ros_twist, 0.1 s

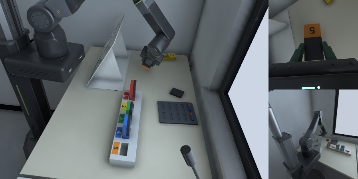R 523 150 84, -21 60 -78, 94 -10 -32, 49. Base. Camera 593 -806 675, -11 76 -64, 98 19 5

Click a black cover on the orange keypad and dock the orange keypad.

twist: {linear: {x: 0.075, y: -0.250, z: 0.036}, angular: {x: -0.66, y: 0.90, z: -0.48}}
gripper: {position: 0.039}
cmd_vel: {linear: {x: 0.000, y: 0.000}, angular: {z: 0.00}}
